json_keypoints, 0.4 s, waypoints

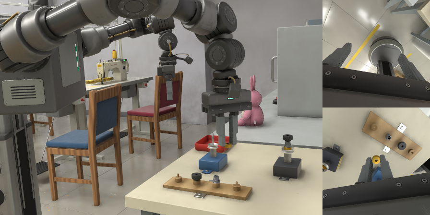R 589 -300 114, 0 0 -100, -95 -31 0, 19. L 445 259 155, 0 0 -100, 0 -100 0, 110. Camera 468 -1157 351, -4 98 -17, 100 3 -5
{"right": {"points": [588.6, -299.8, 234.0, 607.2, -294.1, 114.0, 570.5, -305.9, 114.0]}, "left": {"points": [445.0, 259.2, 274.7, 444.8, 194.2, 154.7, 444.9, 324.2, 154.7]}}

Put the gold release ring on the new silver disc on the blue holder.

{"right": {"points": [570.4, -190.5, 250.2, 586.7, -185.1, 130.2, 553.9, -195.7, 130.3]}, "left": {"points": [445.2, 259.2, 274.7, 445.1, 194.2, 154.7, 445.0, 324.2, 154.7]}}
